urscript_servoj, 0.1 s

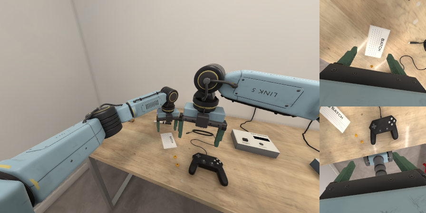R joints 102 12 -86 89 -79 96 -101, 422 8 215, 0 0 -100, 0 -100 0, 110. L joints 79 19 -71 59 72 -99 67, 582 167 93, 0 2 -100, 50 -87 -2, 87. Torso joints 299. Camera 107 32 481, 84 32 -45, 35 -94 0
servoj([1.7749, 0.2024, -1.5011, 1.5555, -1.3717, 1.6835, -1.7704]) # right
rq_move(0) # right
servoj([1.3822, 0.3391, -1.2334, 1.0378, 1.2618, -1.7250, 1.1642]) # left
rq_move(53) # left
set_torso([0.299])

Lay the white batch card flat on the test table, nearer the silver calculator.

servoj([1.3457, 0.3143, -1.2395, 0.9921, 1.2366, -1.6713, 1.1418]) # left
